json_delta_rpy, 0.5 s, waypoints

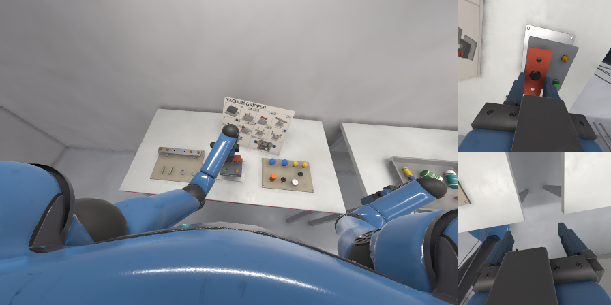R 336 -662 150, 0 0 -100, 0 -100 0, 94. L 526 45 127, 0 1 -100, -100 -1 0, 39. Base. Head 6 59. Camera 98 7 894, 51 5 -86, 10 -99 0

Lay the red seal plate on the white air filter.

{"right": {"position": {"x": -0.3, "y": 0.3, "z": 0.1}}, "left": {"position": {"x": -0.4, "y": 0.6, "z": -9.6}, "rotation": {"roll": 0.0, "pitch": -0.1, "yaw": 0.0}, "grip": 0.01}}
